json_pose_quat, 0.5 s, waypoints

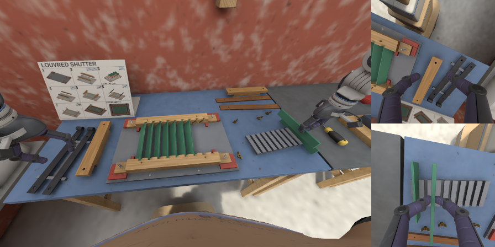R 365 -549 108, 0 3 -100, -11 99 3, 2, tips 0 -9 145, 0 9 146. L 307 360 188, 0 0 -100, -43 90 0, 53, tips 0 35 146, 0 -35 146. Base. Camera 96 -9 530, 65 -7 -76, -10 -99 0
{"right": {"position": [0.365, -0.549, 0.108], "rotation": [0.003, -0.053, 0.998, 0.016], "gripper": 0.002, "thumb": [0.000, -0.009, 0.145], "index": [0.000, 0.009, 0.146]}, "left": {"position": [0.307, 0.360, 0.188], "rotation": [0.002, 0.220, -0.976, 0.001], "gripper": 0.053, "thumb": [0.000, 0.035, 0.146], "index": [0.000, -0.035, 0.146]}, "base": [0.000, 0.000, 0.000]}

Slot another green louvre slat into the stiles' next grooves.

{"right": {"position": [0.381, -0.343, 0.106], "rotation": [0.000, -0.021, 0.979, 0.205], "gripper": 0.000, "thumb": [0.000, 0.012, 0.133], "index": [0.000, -0.024, 0.125]}, "left": {"gripper": 0.054, "index": [0.000, -0.036, 0.146]}}
